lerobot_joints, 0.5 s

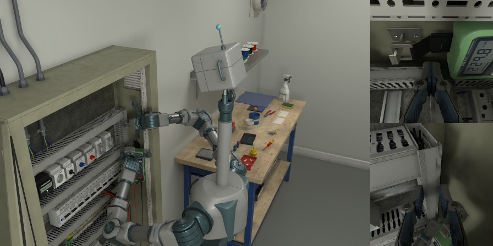R joints 119 37 -87 106 49 -96 78, 585 -200 592, 88 -31 -37, -33 -94 1, 24. L joints 68 6 -57 93 -148 37 -62, 580 -199 465, 59 -81 -5, 0 6 -100, 0. Torso joints 520. Base. Camera -484 1200 1427, 42 -80 -43, -89 -47 -1
{"right_j1.pos": 118.9, "right_j2.pos": 37.0, "right_j3.pos": -86.9, "right_j4.pos": 105.7, "right_j5.pos": 49.0, "right_j6.pos": -96.5, "right_j7.pos": 78.4, "right_grip.pos": 25, "left_j1.pos": 68.0, "left_j2.pos": 6.1, "left_j3.pos": -57.3, "left_j4.pos": 92.7, "left_j5.pos": -148.1, "left_j6.pos": 37.0, "left_j7.pos": -62.1, "left_grip.pos": 0, "t1.pos": 519.8, "forward.pos": 0.0, "left.pos": 0.0, "turn_left.pos": 0.0}

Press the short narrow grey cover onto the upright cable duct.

{"right_j1.pos": 118.3, "right_j2.pos": 36.0, "right_j3.pos": -87.3, "right_j4.pos": 103.7, "right_j5.pos": 48.0, "right_j6.pos": -95.6, "right_j7.pos": 78.1, "right_grip.pos": 0, "left_j1.pos": 69.0, "left_j2.pos": 5.7, "left_j3.pos": -57.9, "left_j4.pos": 89.2, "left_j5.pos": -146.4, "left_j6.pos": 34.7, "left_j7.pos": -63.6, "left_grip.pos": 0, "t1.pos": 520.1, "forward.pos": 0.2, "left.pos": 0.0, "turn_left.pos": 0.0}
